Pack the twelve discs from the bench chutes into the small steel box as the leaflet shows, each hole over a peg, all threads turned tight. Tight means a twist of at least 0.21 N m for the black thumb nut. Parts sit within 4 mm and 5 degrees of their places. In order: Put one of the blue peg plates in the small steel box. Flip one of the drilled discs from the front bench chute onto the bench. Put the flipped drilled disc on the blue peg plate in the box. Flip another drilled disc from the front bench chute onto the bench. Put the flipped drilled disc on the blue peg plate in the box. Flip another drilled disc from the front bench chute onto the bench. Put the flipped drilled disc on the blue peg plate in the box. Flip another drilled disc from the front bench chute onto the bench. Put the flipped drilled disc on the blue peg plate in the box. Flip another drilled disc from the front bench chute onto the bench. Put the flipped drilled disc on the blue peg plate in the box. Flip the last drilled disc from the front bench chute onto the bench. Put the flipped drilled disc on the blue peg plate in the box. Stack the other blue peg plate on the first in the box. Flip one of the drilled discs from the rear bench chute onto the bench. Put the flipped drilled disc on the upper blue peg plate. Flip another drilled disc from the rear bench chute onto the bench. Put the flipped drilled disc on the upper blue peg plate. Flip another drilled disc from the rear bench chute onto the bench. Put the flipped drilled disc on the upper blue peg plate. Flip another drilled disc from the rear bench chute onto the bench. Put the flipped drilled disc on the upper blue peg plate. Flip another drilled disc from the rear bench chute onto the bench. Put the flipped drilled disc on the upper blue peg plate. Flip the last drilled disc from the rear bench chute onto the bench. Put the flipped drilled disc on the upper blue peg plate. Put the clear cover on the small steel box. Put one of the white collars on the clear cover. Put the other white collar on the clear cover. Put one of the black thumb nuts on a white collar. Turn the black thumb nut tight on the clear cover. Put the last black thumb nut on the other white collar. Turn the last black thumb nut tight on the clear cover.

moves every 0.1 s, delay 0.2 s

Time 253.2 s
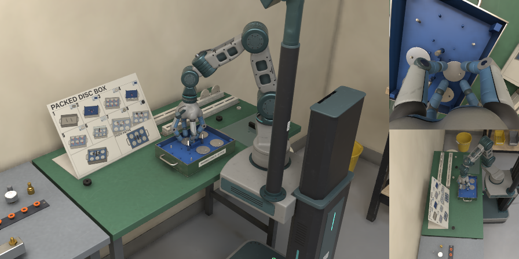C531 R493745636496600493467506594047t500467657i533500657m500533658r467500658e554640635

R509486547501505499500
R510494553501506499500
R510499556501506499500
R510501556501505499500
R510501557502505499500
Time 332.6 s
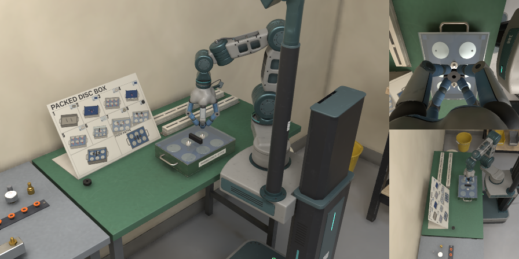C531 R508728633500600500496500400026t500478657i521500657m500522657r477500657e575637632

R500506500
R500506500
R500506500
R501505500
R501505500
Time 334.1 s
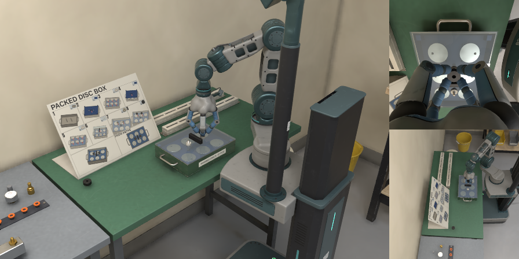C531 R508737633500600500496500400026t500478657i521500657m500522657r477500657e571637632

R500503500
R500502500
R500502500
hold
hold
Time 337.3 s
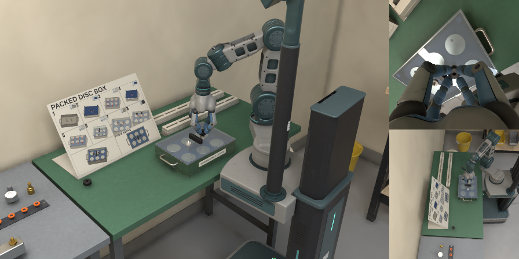C531 R507735633500600500568500427021t500480657i520500657m500520657r481500657e572637632

R500502500500561500500t500503499i494500497m500494498r505500498
R500502500500561500500t500503498i492500496m500493497r506500497
R500502500500560499500t500504498i491500496m500492496r508500497
R500502500500560499500t500505498i490500495m500491495r509500496
R500502500500561500500t500506497i489500494m500489494r510500495
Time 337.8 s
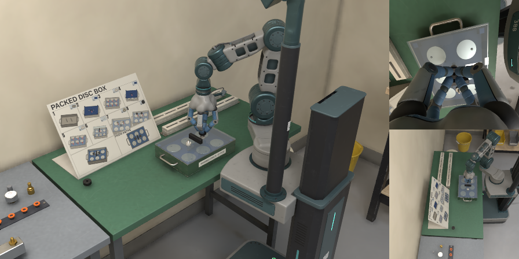C531 R508735633500600499456500410013t500484656i516500656m500516656r484500656e572637632

R500502500500561500500i488500494m500488494r511500494
R499502500500561499500
R499502500500561499500e497498502
R500502500500560500500
R500502500500560500500
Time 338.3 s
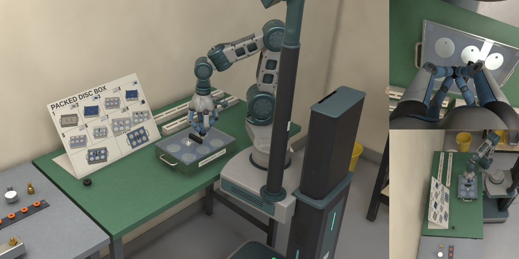C531 R508735633501600500400501500013t500484656i516500656m500516656r484500656e572637632

R500502500500561499500
R500502500500561500500
R500502500500561500500
R500502500500560500500
R500502500500560499500
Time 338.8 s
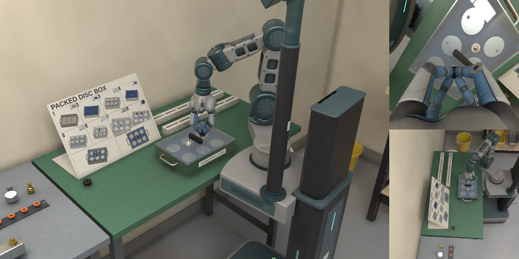C531 R508735633500600500445500584013t500484656i516500656m500516656r484500656e572637632

R500502500500561499500
R500502500500561500500
R500502500500560500500
R500502500500560500500
R500502500500561499500e498498502
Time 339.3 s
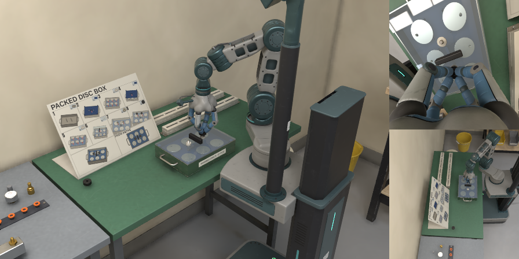C531 R508735633500600500550500587013t500484656i516500656m500516656r484500656e572637632

R500502500500557500500
R500502500500536500500
hold
R500502500500502500500
hold
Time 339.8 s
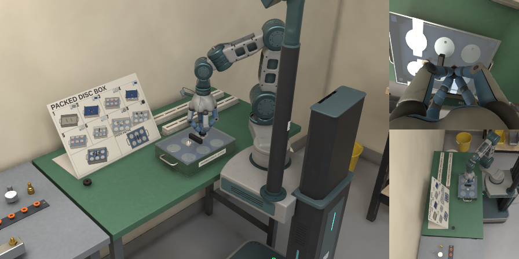C531 R507735633500600500598500518013t500484656i516500656m500516656r484500656e571637632

hold
R500502500499496500500
R500501500499491500500t500503498i493500496m500493496r507500496
R500501500500481500500t500497501i501500500m500501500r498500500
R500500500500471500500t500492502i507500502m500507502r493500502
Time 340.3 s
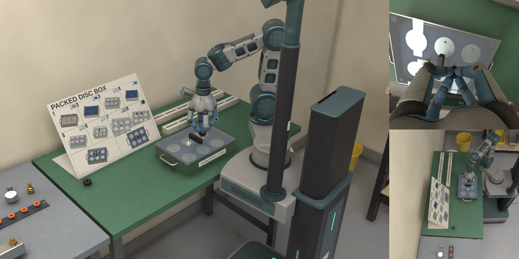C531 R508735633500600500598500520013t500484656i516500656m500516656r484500656e572637632

R500500500500458500500t500491502i509500502m500508502r492500502
R500501500500447500500i510500502
R500500500500442500500i504500501
R500500500499442500500t500501500i501500500m500501500
R500500500499442500500t500501500
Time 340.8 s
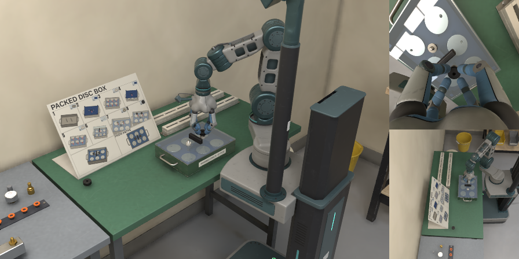C531 R508735633500600500553500585030t500475658i525500658m500524658r476500657e572637632

R500500500500441500500
R500500500500441501500
R500500500500441500500
R500500500500442500500
R500500500500442500500
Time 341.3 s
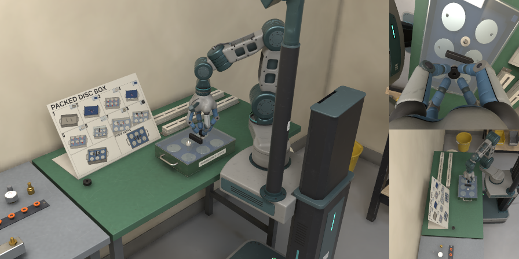C531 R508735633500600499460500592029t500476657i525500658m500524657r476500657e572637632

R500500500500442500500
R500500500500441500500
R500500500500441500500
R500500500500442500500
R500500500500442500500
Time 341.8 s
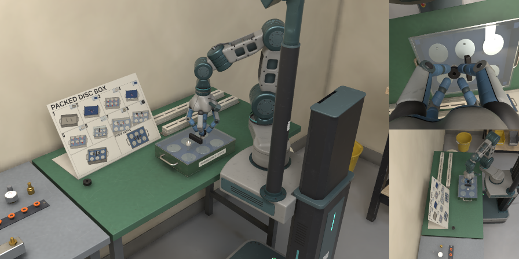C531 R508735633500600500400500498029t500476657i525500658m500524657r476500657e571637632

R500500500500441500500
R500500500500441500500
R500500500500442500500
R500500500500442500500
R500500500500442501500
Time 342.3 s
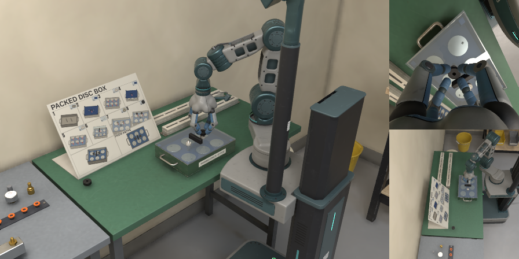C531 R508735633500600500454500411029t500476657i525500658m500524657r476500657e571637632

R500500500500441501500
R500500500500441500500
R500500500500442500500
R500501500500442500500
R500501500500442500500
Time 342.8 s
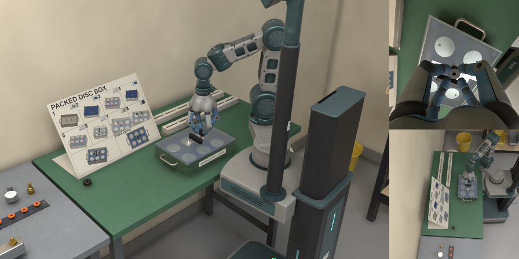C531 R508735633500600500546499411029t500476657i525500658m500524657r476500657e571637632

R500500500500445500500
R500500500500465501500
R500500500500487501500
hold
hold
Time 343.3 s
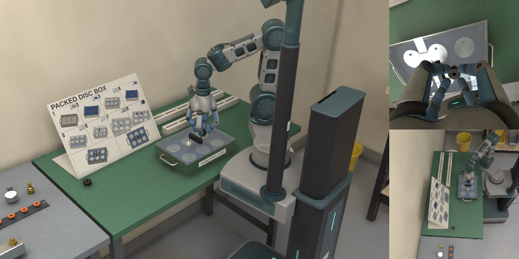C531 R508736633500600500597500476029t500476657i525500658m500524657r476500657e571637632

R500500500500502500500t500505500i494500500m500495500r505500500
R501500500500503500500
R500500500500506500500t500505500i494500500m500495500r505500500
R500500500500512500500t500502499i497500499m500498499r502500499
R500500500500530499500t500505497i492500495m500492496r507500496
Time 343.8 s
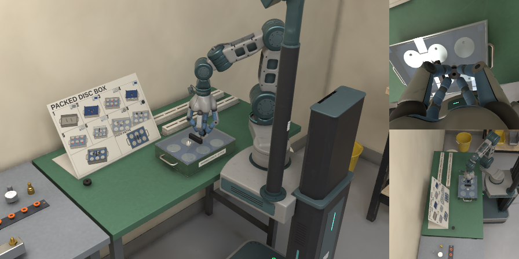C531 R507735633500600500596500471023t500479658i521500659m500521658r479500658e572637632

R500501500500549499500t500505497i491500495m500491495r508500496
R500501500500559500500t500505498i492500496m500492497r507500497
R500501500500561500500i494500498m500495498r505500498
R500502500500561500500t500503499i493500497m500493497r506500497
R500502500500561499500t500504499i492500497m500492497r507500497
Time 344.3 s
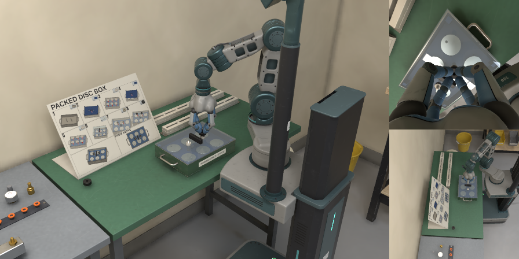C531 R508735633500600500543500410013t500484656i516500656m500516656r484500655e572637632

R500502500500561499500t500505498i491500496m500491496r508500496
R500502500500561500500i489500495m500490495r510500495
R500503500500561500500t500506497i488500494m500489494r511500495
R500503500500561500500m500488494e497498502
R500503500500560499500
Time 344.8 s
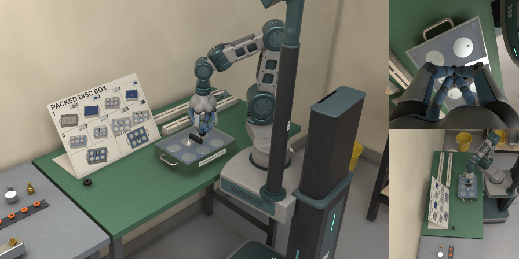C531 R508735633500600500438500422013t500484656i516500656m500516656r484500656e572637631

R500503500500560500500
R500503500500561500500
R500503500500561500500
R499503500499561500500
R499503500499561499500
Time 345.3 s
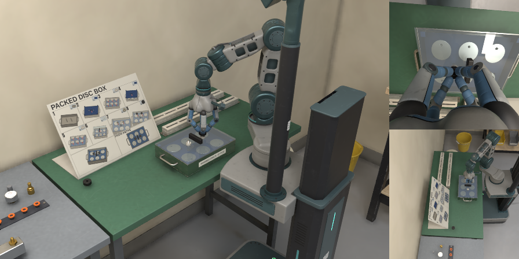C531 R508735633500600500402500520013t500484656i516500656m500516656r484500656e572637632

R500503500500561499500
R500503500500561500500
R500503500500561500500
R500503500500560500500
R500503500500560499500e498499503
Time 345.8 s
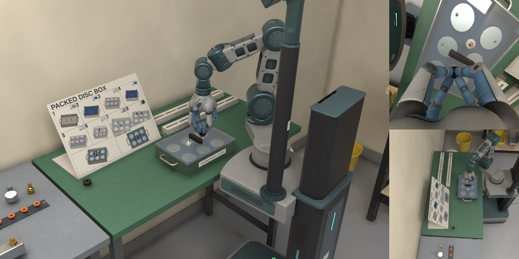C531 R508735633500600500475500597013t500484656i516500656m500516656r484500656e571637631

R500503500500561500500
R500503501500561500500
R500503501500561499500
R500503500500561500500
R500503500500557500500
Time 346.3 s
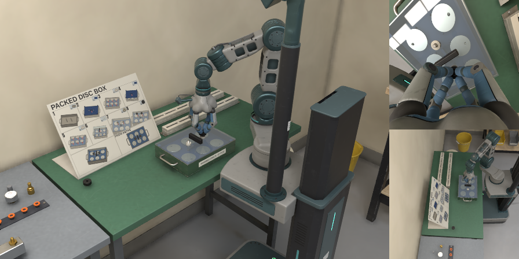C531 R507735633501600500575500566013t500484656i516500656m500516656r484500656e571637632

R500503500500536500500
R500503500500514500500
hold
hold
R500502500500495500500r511500494
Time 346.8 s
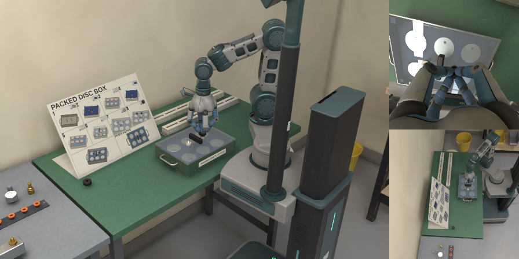C531 R508735633500600500599500516013t500484656i516500656m500516656r484500656e571637632

R500502500500490500500t500503498i493500496m500493496r507500496
R500501500500481500500t500497500i501500499m500501499r498500499
R500501500500471500500t500492501i507500501m500507501r493500501
R500500500500458500500t500491502i508500502m500508502r492500502
R500500500500448500500
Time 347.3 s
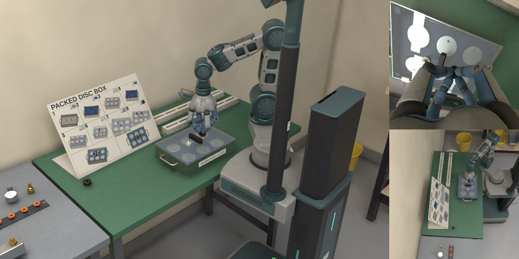C531 R508736633500600500594500535014t500483655i516500655m500517655r483500655e571637632

R500500500500442500500t500498501
R500500500500441500500
R500500500499441500500
R500500500499442500500
R500500501500442500500
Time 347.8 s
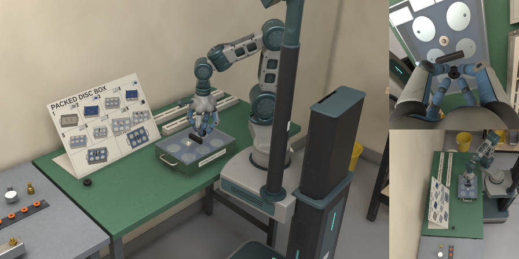C531 R508736633500600500512500599030t500476658i524500657m500524657r476500657e571637632

R500500500500441501500
R500500500500441500500
R500500500500442500500
R500500500500442500500
R500500500500441500500
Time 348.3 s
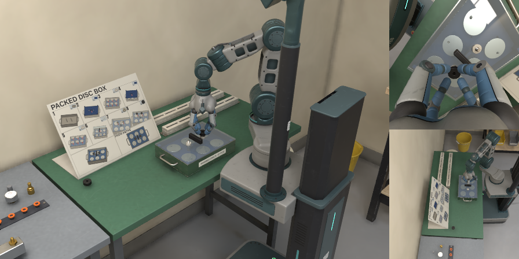C531 R508736633500600500426500567030t500476658i524500657m500524657r476500657e571637632

R500500500500441500500
R500500500500442500500
R500500500500442500500
R500500500500441500500
R500500500500441500500
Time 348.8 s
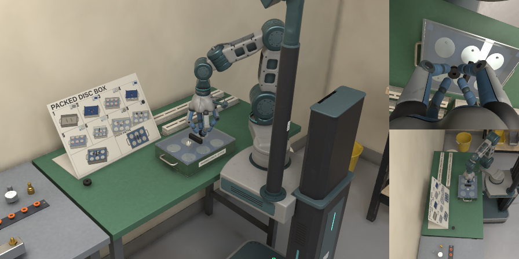C531 R508736633500600500406500467030t500476658i524500657m500524657r476500657e571637632

R500500500500442501500
R500500500500442501500
R500500500500441500500
R500500500500441500500
R500500500500442500500
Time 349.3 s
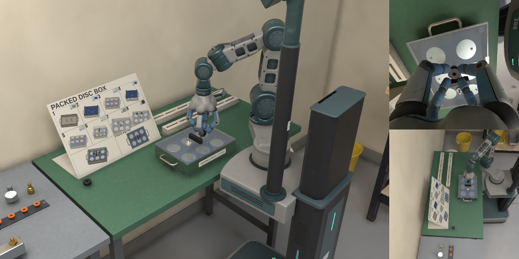C531 R508736633500600499495499400030t500476658i524500657m500524657r476500657e571637632

R500501500500442500500
R500501500500441501500
R500501500500441501500
R501500500500445500500
R500500500500465500500
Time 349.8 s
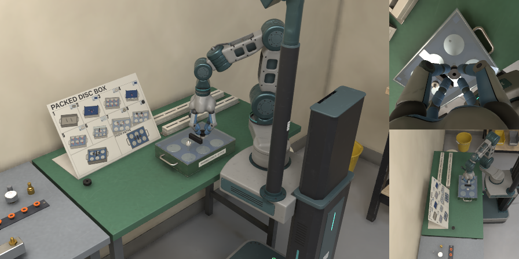C531 R508736633500600499579500439030t500476658i524500657m500524657r476500657e571637632

hold
R500500500
hold
Rt500505500i495500500m500495500r504500500
R500500500500501500500
R500500500500503500500t500506500i495500500m500495500r505500500
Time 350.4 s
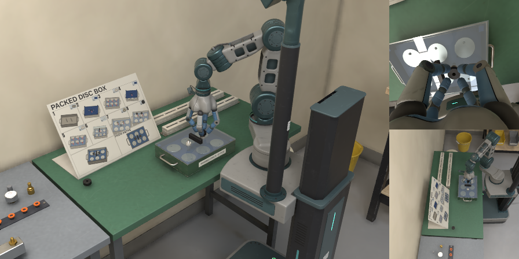C531 R508736633500600499597500476029t500476658i524500657m500524657r476500657e571637632

R500500500500506500500t500503499i497500499m500497499r503500499
R500500500500512500500t500506497i492500496m500491496r508500496
R500501500500530500500m500491495
R500501500500549500500r506500497
R500501500500559499500t500504498i494500497m500494497r505500498
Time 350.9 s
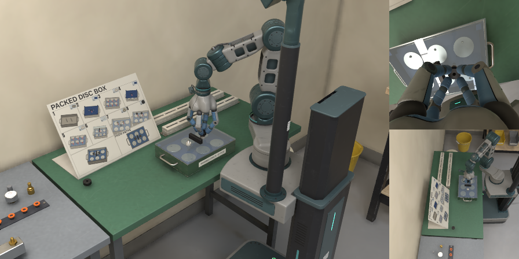C531 R507736633500600499593500462018t500482657i519500657m500519657r482500656e571637632

R500501500500561499500i494500498m500494498r505500498
R500502500500562499500t500504498i493500497m500493497r506500497
R500502500500562500500t500504498i492500496m500492496r508500496
R500502500500561500500t500505498i491500496m500490496r509500496
R500502500500561499500t500506498i490500495m500489495r510500496
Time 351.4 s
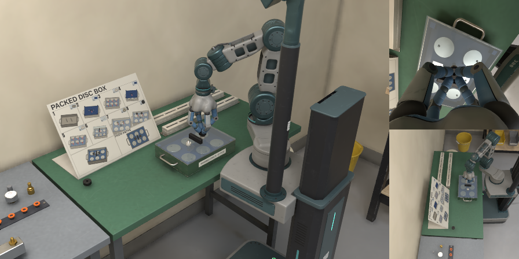C531 R508736633500600499523499403013t500485655i516500655m500516655r484500655e571637632

R500502500500561499500t500506497i489500494r511500495
R500502500500561499500e497498503
R500502500500561500500m500489494
R500502500500562500500
R499502500500562499500
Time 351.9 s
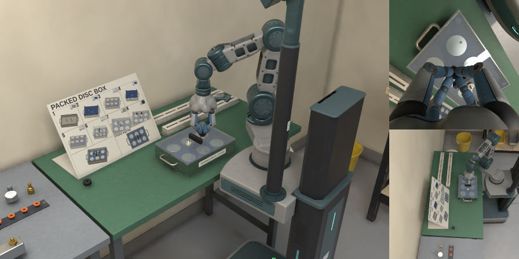C531 R508736633500600500416500445012t500485655i516500656m500516656r484500655e571637632

R499502500500561499500
R500502500500561500500
R500502500500561500500
R500502500500561500500
R500502501499561500500
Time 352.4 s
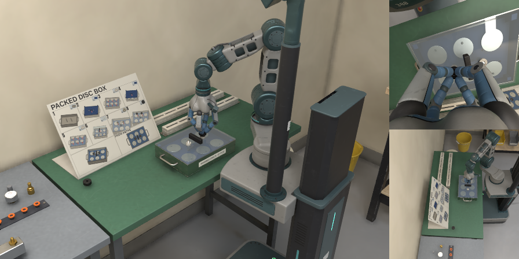C531 R508736633500600500414500551012t500485655i516500655m500516655r484500655e571637632

R500502501499562500500
R500502500500562500500
R500502500500561499500
R500502500500561499500
R500502500500561500500
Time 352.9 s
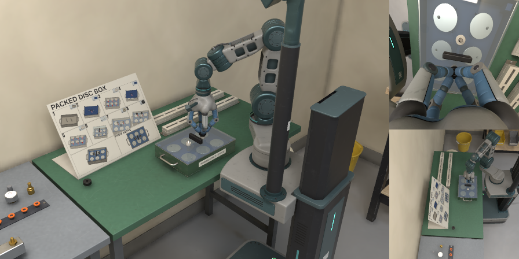C531 R508736633500600500497500600012t500485655i516500655m500516655r484500655e571637632

R500502500500561500500
R500502500500562500500
R500502500500558499500
R500502500500536500500
R500502500500514500500
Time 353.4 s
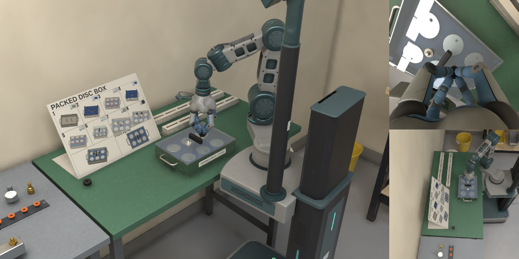C531 R507736633500600499588500547012t500485655i516500655m500516655r484500655e571637632

hold
hold
R500502500500496500500i489500495r510500495
R500501500500490500500t500502499i494500497m500493497r506500497
R500501500500481500500t500496501i502500500m500502500r498500500
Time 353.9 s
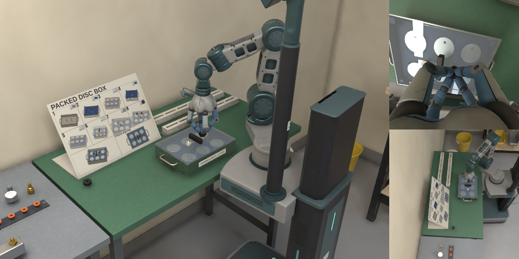C531 R507736633500600499599500516012t500485655i516500655m500516655r484500655e571637631

R500500500500471500500t500492502i508500502m500507502r492500502
R500500500500458500500t500491502i509500502m500509502r491500502
R500500500500448500500i507500502m500507502
R500500500500443500500i503500501r497500501
R500500500500441501500
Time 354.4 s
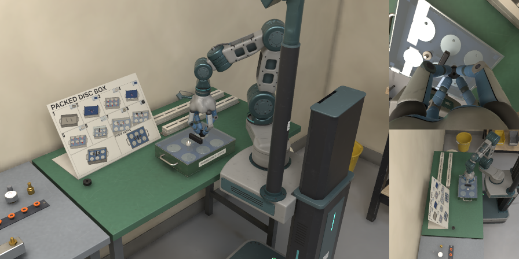C531 R508736633500600500583500556024t500478657i521500657m500521657r479500657e571637632

R500500500499441501500
R500500500500442500500t500501500
R500500501500442500500
R500500500500441500500
R500500500500441500500
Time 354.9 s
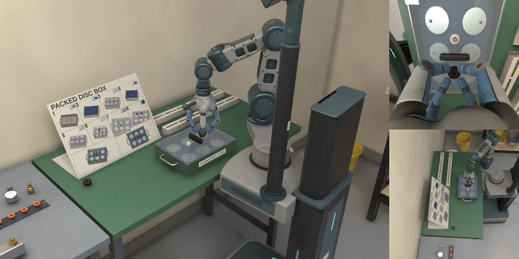C531 R508736633500600500492500600030t500475657i524500657m500524657r476500658e571637632

R500500500500441500500
R500500500500442500500
R500500500500442500500
R500500500500441500500
R500500500500441500500
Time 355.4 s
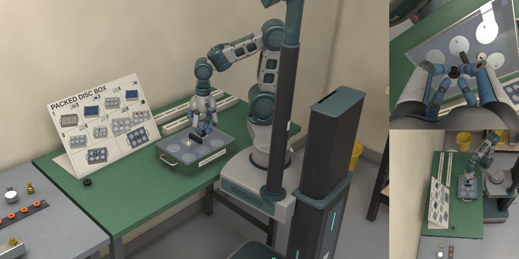C531 R508736633500600500405500530029t500476657i524500657m500524657r476500658e571637632

R500500500500441500500
R500500500500442500500
R500500500500442500500
R500500500500441500500
R500500500500441501500
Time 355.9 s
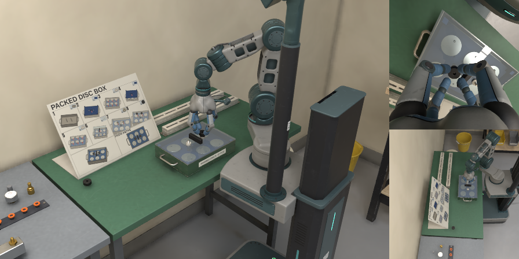C531 R508736633500600500428500431029t500476657i524500657m500524657r476500658e571637632

R500500500500442501500
R500500500500442500500
R500501500500441500500
R500501500500441500500
R500501500500442501500
